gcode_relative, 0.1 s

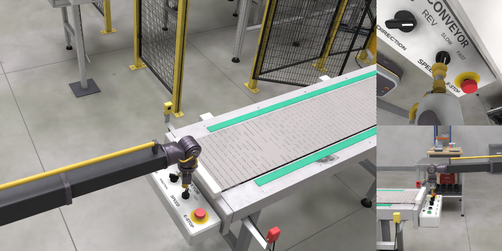R 59 1054 795, 0 0 -100, 47 89 0, 40. Camera 812 526 1885, -62 43 -66, 51 86 8

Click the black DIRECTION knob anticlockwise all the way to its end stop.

G91 G1 X-11.3 Y-0.3 Z1.3 A0.0 B0.0 C-10.6 S40.0
